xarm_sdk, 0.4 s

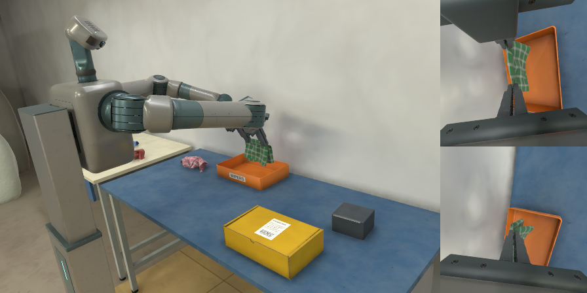R 838 -93 214, 49 7 -87, -87 1 -49, 4. L 840 27 215, 49 -7 -87, -87 1 -49, 4. Base. Camera -383 -1192 751, 61 73 -31, 74 -67 -11
right.set_servo_cartesian([838.3, -92.7, 214.0, -150.4, 3.6, -88.5])
right.set_gripper_position(27)
left.set_servo_cartesian([840.1, 26.7, 214.6, -150.5, -3.4, -92.6])
left.set_gripper_position(27)
base.move(0.0, 0.0, 0.0)

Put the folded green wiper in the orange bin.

right.set_servo_cartesian([895.9, -98.4, 183.0, -145.4, 3.1, -88.1])
right.set_gripper_position(21)
left.set_servo_cartesian([897.4, 21.3, 183.4, -145.4, -3.6, -93.0])
left.set_gripper_position(0)
base.move(0.0, 0.1, 0.0)
